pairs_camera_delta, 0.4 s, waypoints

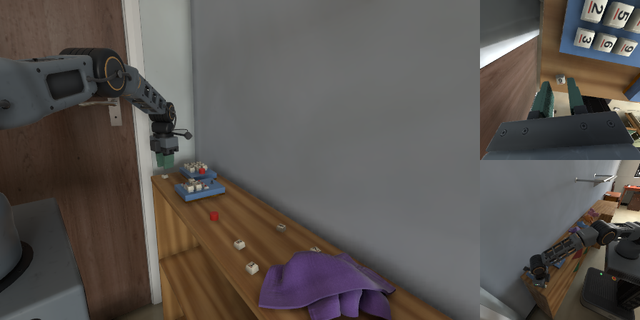R -274 14 887, -2 96 28, 81 18 -56, 26. Base. Camera 318, 2 -96 -28

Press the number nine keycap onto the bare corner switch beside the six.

position x=+0 y=+18 z=+5 rotation rx=+0.0 ry=+1.4 rz=+0.4
